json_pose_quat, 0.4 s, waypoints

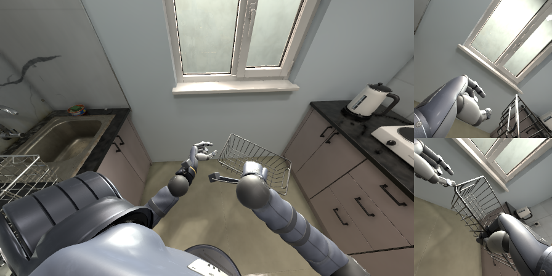R 413 34 354, 15 -10 -98, 97 19 13, 0, tips 13 49 123, 21 46 124, 4 53 125, -12 47 121, -28 50 110. L 477 222 363, 83 -52 -20, -54 -84 -10, 15, tips 15 -26 124, 16 -69 125, 6 -43 75, -10 -40 66, -21 -39 59. Base. Head 30 46. Camera 118 40 845, 60 35 -72, 51 -86 0
{"right": {"position": [0.413, 0.034, 0.354], "rotation": [0.089, 0.637, 0.766, 0.012], "gripper": 0.000, "thumb": [0.013, 0.049, 0.123], "index": [0.021, 0.046, 0.124], "middle": [0.004, 0.053, 0.125], "ring": [-0.012, 0.047, 0.121], "little": [-0.028, 0.050, 0.110]}, "left": {"position": [0.477, 0.222, 0.363], "rotation": [0.142, 0.732, -0.250, 0.618], "gripper": 0.015, "thumb": [0.015, -0.026, 0.124], "index": [0.016, -0.069, 0.125], "middle": [0.006, -0.043, 0.075], "ring": [-0.010, -0.040, 0.066], "little": [-0.021, -0.039, 0.059]}, "base": [0.000, 0.000, 0.000], "head": [0.531, 0.800]}

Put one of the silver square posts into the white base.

{"right": {"position": [0.414, 0.034, 0.354], "rotation": [0.092, 0.637, 0.765, 0.011], "thumb": [0.016, 0.058, 0.119], "index": [0.020, 0.044, 0.123], "middle": [0.004, 0.049, 0.123], "ring": [-0.012, 0.045, 0.120], "little": [-0.028, 0.050, 0.109]}, "left": {"position": [0.477, 0.223, 0.362], "rotation": [0.142, 0.733, -0.249, 0.617], "thumb": [0.015, -0.025, 0.124], "index": [0.015, -0.069, 0.125], "middle": [0.006, -0.043, 0.074], "little": [-0.021, -0.039, 0.060]}, "base": [-0.060, 0.003, -0.118], "head": [0.529, 0.799]}
